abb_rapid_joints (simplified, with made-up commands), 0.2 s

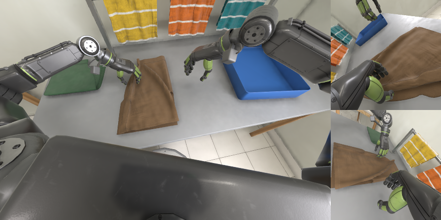R joints 87 41 -76 110 90 -65 4, 443 -49 170, -1 0 -100, 42 91 -1, 47, tips 15 16 124, 21 78 125, 4 77 125, -13 78 121, -27 80 109. L joints 66 67 -70 101 104 -60 -42, 455 258 58, 0 0 -100, -37 93 0, 46, tips 15 -16 124, 21 -77 125, 4 -78 125, -13 -78 122, -27 -80 109. Torso joints 339. Base. Head 10 62. Camera 86 12 508, 46 8 -88, 17 -98 0
T_ROB_R: MoveAbsJ [86.5,40.7,-76.0,109.9,89.6,-65.3,4.1], v10, fine, tool0;
T_ROB_R: g_MoveTo 46.6;
T_ROB_R: Set_thumb [15.1,16.1,124.4];
T_ROB_R: Set_index [21.4,78.0,125.1];
T_ROB_R: Set_middle [3.7,77.4,125.1];
T_ROB_R: Set_ring [-12.8,78.0,121.5];
T_ROB_R: Set_little [-27.5,80.3,109.5];
T_ROB_L: MoveAbsJ [65.6,66.7,-70.5,101.1,104.1,-59.6,-42.2], v10, fine, tool0;
T_ROB_L: g_MoveTo 46.3;
T_ROB_L: Set_thumb [15.0,-16.3,124.1];
T_ROB_L: Set_index [21.5,-77.3,125.3];
T_ROB_L: Set_middle [4.2,-77.8,124.9];
T_ROB_L: Set_ring [-12.7,-77.9,121.8];
T_ROB_L: Set_little [-27.3,-80.1,109.4];
Set_torso [338.7];
Set_base [0.0,0.0,0.0];
Set_head [10.0,61.9];

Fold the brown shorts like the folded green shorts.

T_ROB_R: g_MoveTo 46.7;
T_ROB_R: Set_thumb [15.2,15.9,124.4];
T_ROB_R: Set_index [21.4,78.0,125.0];
T_ROB_R: Set_middle [3.7,77.5,125.0];
T_ROB_R: Set_ring [-12.7,78.7,121.4];
T_ROB_R: Set_little [-27.4,80.5,109.5];
T_ROB_L: MoveAbsJ [64.7,66.2,-70.6,100.6,104.5,-59.5,-44.2], v50, fine, tool0;
T_ROB_L: g_MoveTo 46.4;
T_ROB_L: Set_thumb [15.1,-16.1,124.1];
T_ROB_L: Set_index [21.4,-77.4,125.3];
T_ROB_L: Set_little [-27.3,-80.3,109.4];
